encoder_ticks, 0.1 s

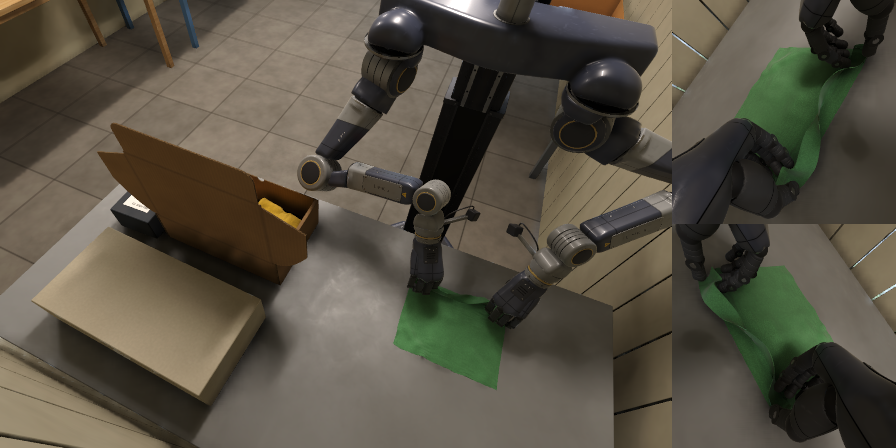R joints 24 40 -93 110 18 -85 51, 350 33 803, -12 -6 -99, 88 47 -13, 15, tips 15 33 124, 21 62 125, 4 63 125, -13 64 122, -28 65 110. L joints 80 78 -123 122 45 -43 32, 352 218 802, -12 6 -99, -87 47 13, 15, tips 15 -32 124, 21 -62 126, 4 -62 125, -13 -63 122, -28 -65 110. Torso joints 548. Base. Camera 858 -24 1642, -55 -21 -81, -40 92 4
2324,2499,995,3301,2251,1077,2627,15,15,33,124,21,62,125,4,63,125,-13,64,122,-28,65,110,2954,2938,648,3434,2561,1556,2408,15,15,-32,124,21,-62,126,4,-62,125,-13,-63,122,-28,-65,110,548,0,0,2048

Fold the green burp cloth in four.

2330,2489,979,3314,2232,1071,2639,25,15,27,125,21,65,125,4,66,125,-12,66,122,-28,68,109,2975,2933,634,3448,2541,1560,2410,24,15,-27,124,21,-66,125,4,-66,125,-13,-65,122,-28,-67,109,548,0,0,2048
